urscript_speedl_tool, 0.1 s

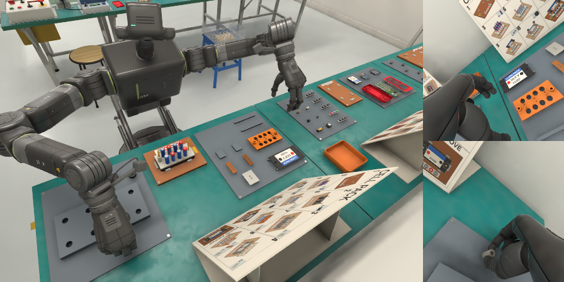R -177 613 190, 0 100 0, 51 0 -86, 1, tips 15 34 124, 16 57 125, 6 44 73, -10 40 64, -21 39 58. L 273 491 632, 0 100 0, -51 0 86, 73, tips 15 -3 124, 24 -91 125, 6 -91 125, -10 -41 66, -21 -39 60. Base. Camera 639, 4 75 66, 100 -5 0

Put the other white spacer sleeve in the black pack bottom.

speedl(in_tool([0.004, -0.005, -0.063, 0.00, 0.00, 0.00]), a=5) # right
rq_move(255) # right
set_thumb([0.000, 0.000, 0.000]) # right
set_index([0.000, 0.000, 0.000]) # right
set_middle([0.000, 0.002, -0.018]) # right
set_ring([0.000, 0.000, -0.014]) # right
set_little([0.005, 0.005, -0.014]) # right
speedl(in_tool([0.000, 0.000, 0.000, 0.00, 0.00, 0.00]), a=5) # left
rq_move(59) # left
set_thumb([0.000, 0.000, 0.000]) # left
set_index([0.000, 0.000, 0.000]) # left
set_middle([0.000, 0.000, 0.000]) # left
set_ring([0.000, 0.000, 0.000]) # left
set_little([0.000, 0.000, 0.000]) # left
set_base([0.000, 0.000, 0.00])
